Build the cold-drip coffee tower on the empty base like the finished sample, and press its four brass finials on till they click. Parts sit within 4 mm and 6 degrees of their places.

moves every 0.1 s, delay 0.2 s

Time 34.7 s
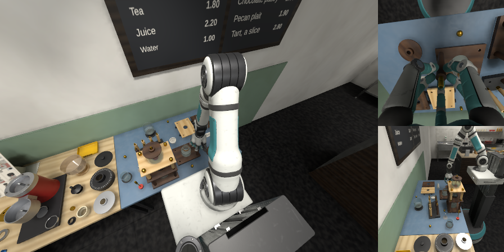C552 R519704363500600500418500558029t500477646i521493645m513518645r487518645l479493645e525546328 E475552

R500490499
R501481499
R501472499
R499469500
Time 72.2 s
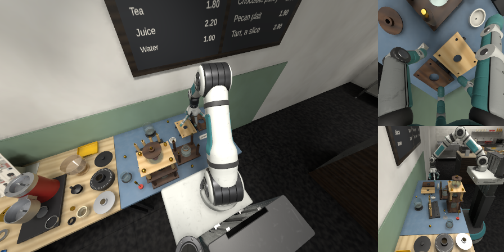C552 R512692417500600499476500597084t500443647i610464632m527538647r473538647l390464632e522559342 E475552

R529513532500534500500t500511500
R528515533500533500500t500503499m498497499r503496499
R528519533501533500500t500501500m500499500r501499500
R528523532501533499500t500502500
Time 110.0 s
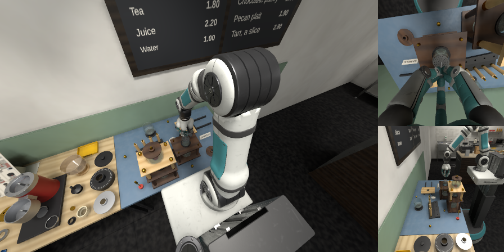C552 R497668367500600500419500559007t500490647i510497647m507510646r493510647l489497646e524533300 E475552

R502505499
R502504500
R501504500
R501505500
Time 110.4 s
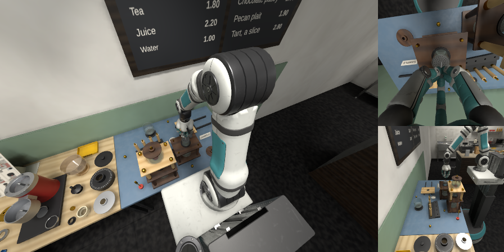C552 R497670366500600500419500559007t500490647i510497647m507510646r493510647l489497646e523534301 E475552

R501505499
R501505499
R501505499
R501505500
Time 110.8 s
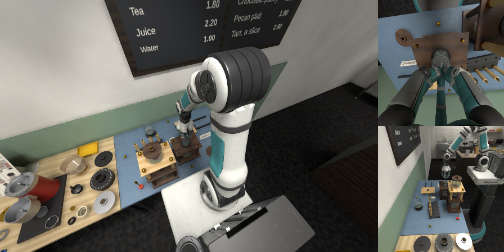C552 R497673367500600500419500559007t500490647i510497647m507510646r493510647l489497646e522534303 E475552

R501504500t500513493m489486490r513484488
R501504499
R501505499
R502505500
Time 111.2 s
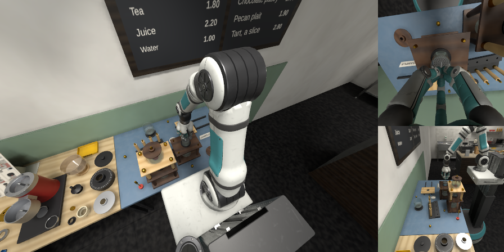C552 R497675367500600500419500559007t500490647i510497647m507510647r493510647l489497646e522535305 E475552

R502505500
R501505499
R501505499
R501504499
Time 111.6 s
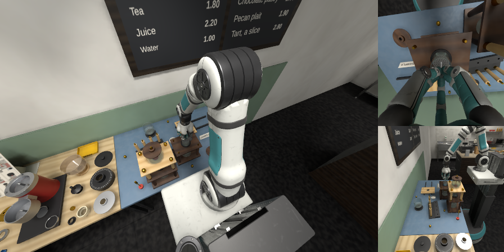C552 R497678367500600500419500559007t500491647i510497647m507510647r493510647l489497646e521536307 E475552

R501504499
R501505499i484506490m488486489r512483487l516507490
R501505500
R501505500
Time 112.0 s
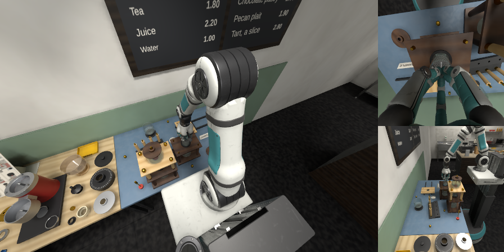C552 R497680367500600500419500559007t500491647i510497647m507510647r493510647l489497646e520536309 E475552

R502505500
R502505499
R501505499
R501504499
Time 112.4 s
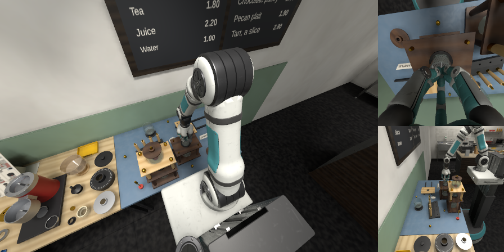C552 R497683367500600500419500559007t500491647i510498647m507510647r493510647l489497647e519537311 E475552

R501504499
hold
hold
Rt500512493i485505490m489486489r513484487l515506489
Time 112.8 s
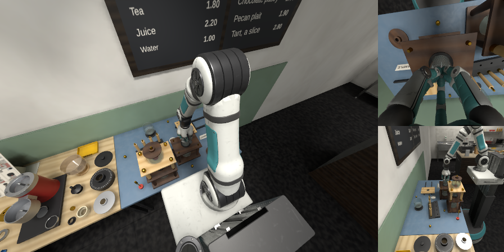C552 R497685366500600500419500559007t500491647i510498647m507510647r493510647l489497647e519538313 E475552

Rt500506497i492502496m495493496r506492495l508503496
R501498500t500499500i499500500m499500500r500499500l500500501
R501497500i501500500m500501500r499500500l499500500
R501497499r500500499
R501497499t500500499i501500499m500501499r500501499l500500499
R501497499t500499499i501500499m501501499r500501499l499500499
